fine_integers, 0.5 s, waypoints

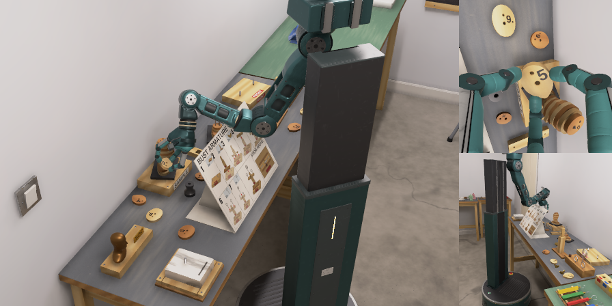R 200 465 173, 18 46 -87, 95 16 28, 41, tips 0 -29 152, 25 15 151, -25 14 151. Base. Camera -1429 841 1409, 76 -28 -58, -35 -94 0
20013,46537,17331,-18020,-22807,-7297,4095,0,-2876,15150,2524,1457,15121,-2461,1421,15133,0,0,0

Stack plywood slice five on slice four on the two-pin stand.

28722,37691,20468,-23621,-16367,-5994,2611,0,-2132,14934,1434,863,14727,-1460,1120,14731,14,0,1
